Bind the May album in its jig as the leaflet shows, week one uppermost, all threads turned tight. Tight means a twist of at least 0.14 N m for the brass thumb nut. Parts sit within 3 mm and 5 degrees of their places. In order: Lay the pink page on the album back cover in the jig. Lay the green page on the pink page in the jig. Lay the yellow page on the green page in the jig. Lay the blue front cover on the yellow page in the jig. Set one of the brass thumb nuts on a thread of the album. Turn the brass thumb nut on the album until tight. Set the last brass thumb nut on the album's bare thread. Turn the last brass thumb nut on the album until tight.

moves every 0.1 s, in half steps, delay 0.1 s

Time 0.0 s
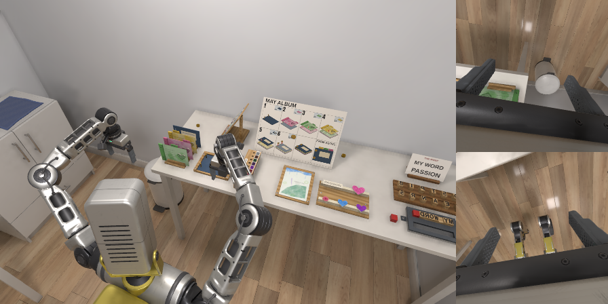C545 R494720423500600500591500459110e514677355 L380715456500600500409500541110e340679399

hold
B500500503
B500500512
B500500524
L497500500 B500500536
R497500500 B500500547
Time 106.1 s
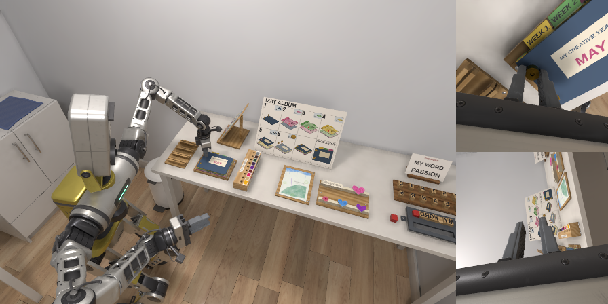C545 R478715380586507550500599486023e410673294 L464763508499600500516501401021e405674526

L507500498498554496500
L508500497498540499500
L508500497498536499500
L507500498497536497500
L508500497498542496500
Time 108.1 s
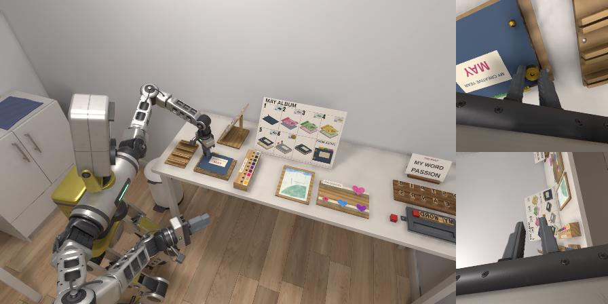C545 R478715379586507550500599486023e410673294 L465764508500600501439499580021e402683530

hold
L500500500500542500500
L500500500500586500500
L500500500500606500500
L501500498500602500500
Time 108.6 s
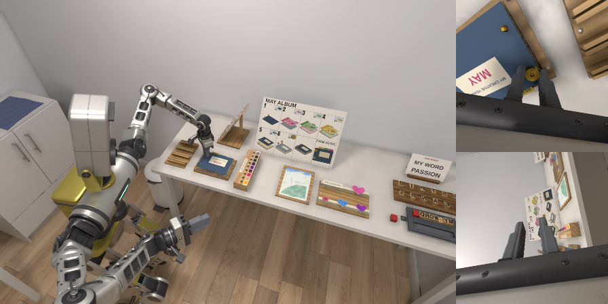C545 R478715380586507550500599486023e410673294 L465764508500600501465499594022e401684531

L501500498500564500500
hold
L498500499500506500500
hold
hold
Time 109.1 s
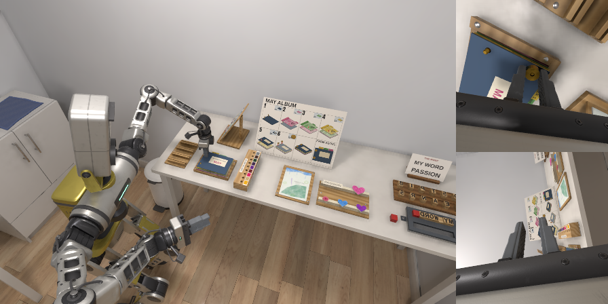C545 R478715380586507550500599486023e410673294 L465764508500600501512499599021e401684531

L498500499500518503500
L498500499500534503500
L500500500500526500500
hold
hold
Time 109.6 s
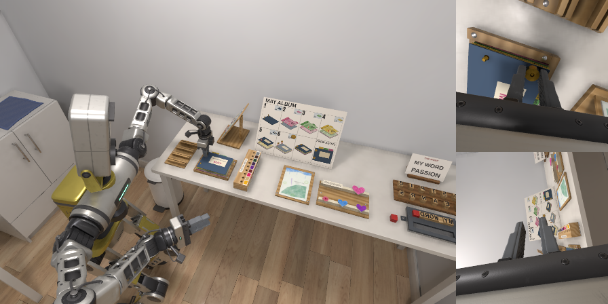C545 R478715380586507550500599486023e410673294 L465764508499600501527499596021e401685531

L500500500500490500510
L500500500500472500509
L500500500500434500500
L500500500500398500500
L500500500501382498500
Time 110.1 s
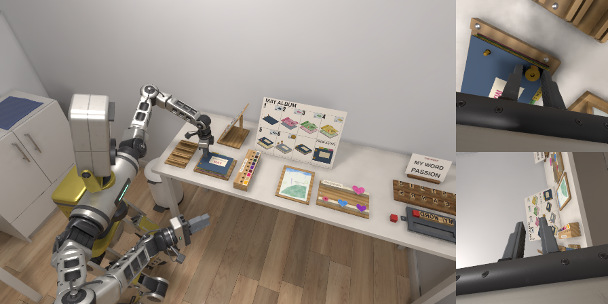C545 R478715379586507550500599486023e410673294 L465764508500600501503499600030e401685531

L502498501501380498500
L500500500500380500500
L500500500500380500500
L500500500501380498500
L500500500501380498500
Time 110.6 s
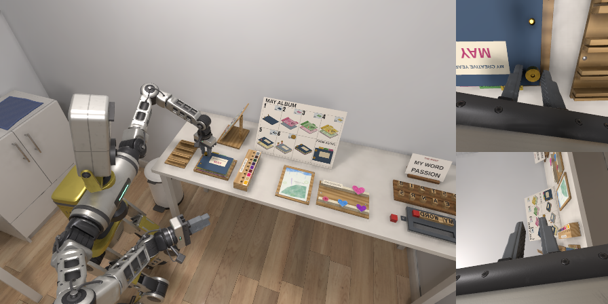C545 R478715380586507550500599486023e410673294 L465764508499600501412499548030e402682530

L500500500498380499500
L500500500498378499500
L500500500501378498500
L500500500501388498500
L500500500500430500500
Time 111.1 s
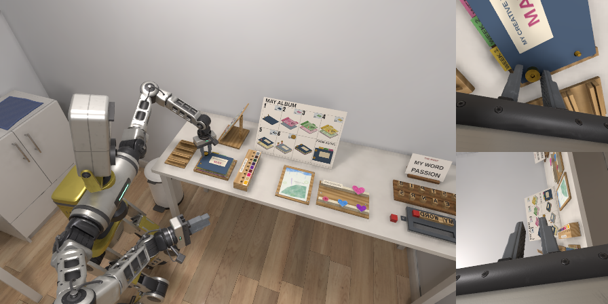C545 R478715380586507550500599486023e410673294 L465764508500600501419500441030e403679529

L500500500500474500500
hold
L500500500500500500500
L500500500500506500470
L500500500500540500500
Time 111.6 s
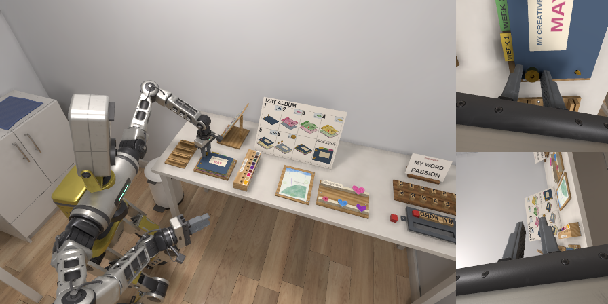C545 R478715379586507550500599486023e410673294 L465763508500600501441501419030e403678529

L500500500500574500500
L500500500500500500500
hold
hold
hold
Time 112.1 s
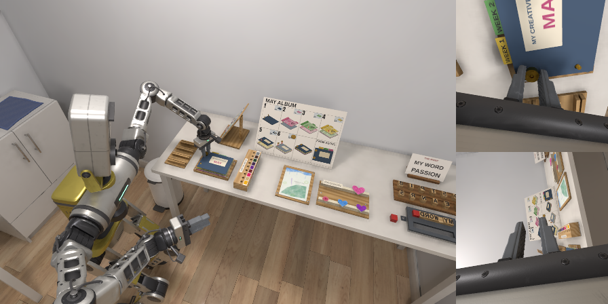C545 R478715379586507550500599486023e410673294 L465763508500600501432500427021e403679529

hold
L500500500500506500500
L500500500500542500500
L500500500500582500500
L500500500500604500500
L502500501500600500500
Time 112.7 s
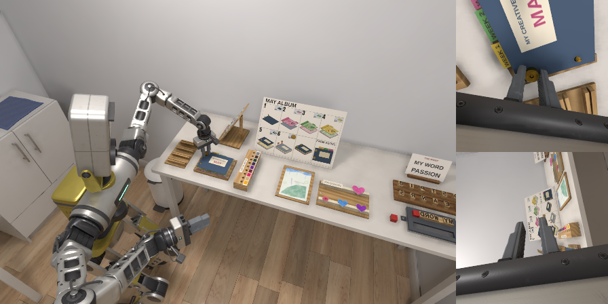C545 R478715379586507550500599486023e410673294 L465763508500600501413500450021e402680529

L502500501500564500500
L502500501500524500500
hold
hold
L503500500500530500500
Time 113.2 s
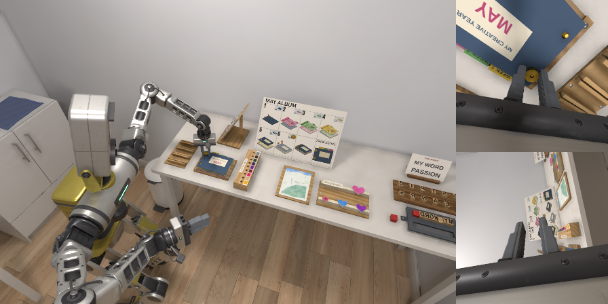C545 R478715379586507550500599486023e410673294 L465763508500600500400500495021e402681530

L503500500500554500500
L503500500501542498500
L503500500501518498500
hold
hold
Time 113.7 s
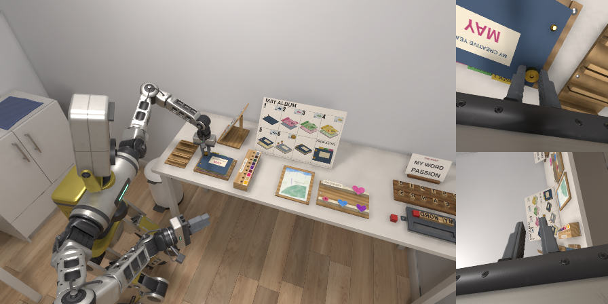C545 R478715379586507550500599486023e410673294 L465763507500600501402500521021e402682530

L503500500500542500500
L503500500500582500500
L504500501498598499500
L503500500498600499500
L500500500500480500500
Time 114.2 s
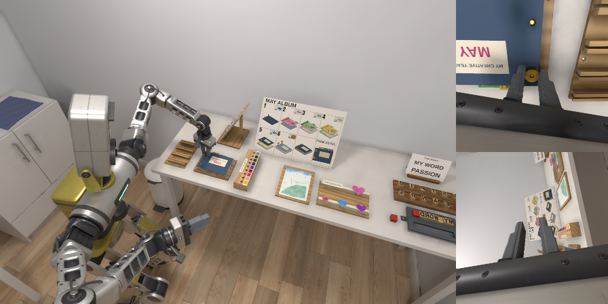C545 R478715380586507550500599486023e410673294 L465763508500600501423499563022e401683530

hold
hold
L500500497
L500500497500498500500
L500500497500508500500
